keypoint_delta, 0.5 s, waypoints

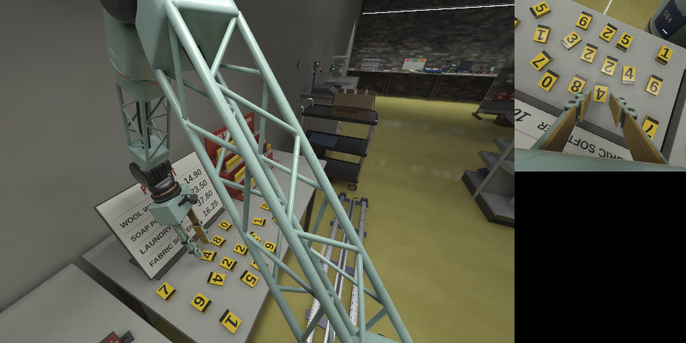R -210 627 487, 31 95 -6, -19 0 -98, 48. Base. Head -23 32. Camera 689, 0 53 85, 100 0 0

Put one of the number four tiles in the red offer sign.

R501533500502500502498500493 B500500500
